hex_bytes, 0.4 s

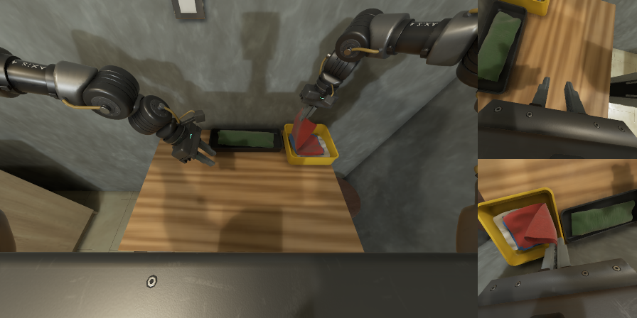R 251 426 492, -21 98 0, -98 -21 1, 3. L -90 429 304, 58 82 -1, -2 0 -100, 30. Base. Head 0 55. Camera 603, 0 82 57, 100 0 0

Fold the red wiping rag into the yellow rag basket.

7FD861884800800800FFF800800800800800800BA7800800800800800
